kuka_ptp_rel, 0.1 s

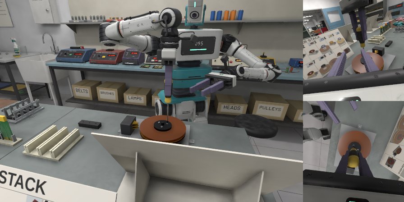R joints 112 53 -95 100 106 -100 159, 448 -271 223, -1 0 -100, 93 -36 -1, 29. L joints 58 31 -74 116 -143 22 22, 450 -141 210, 35 -92 -16, -94 -34 -10, 52. Torso joints 386. Base. Camera 1046 -474 463, -89 20 -41, 22 97 -1

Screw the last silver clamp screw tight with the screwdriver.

R: GRIP(19.1)
